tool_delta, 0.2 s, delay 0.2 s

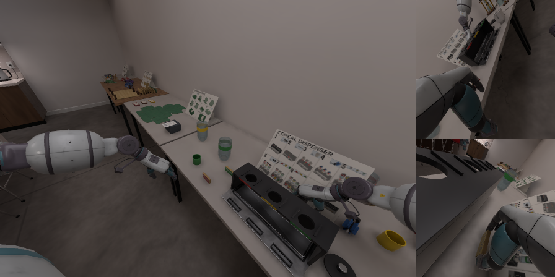R 453 651 375, 0 100 0, -67 0 74, 42, tips 21 14 153, 22 99 155, 8 54 85. L -229 573 490, 1 97 22, -100 -1 9, 59, tips 21 -3 153, 21 -112 154, 9 -54 93. Base. Camera 682, 0 56 83, 100 0 0

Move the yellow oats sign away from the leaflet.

R501492473500500500485t501515499i501486499m500500495 L500500500500500500499t500500500i500500500m500500500 B500500500
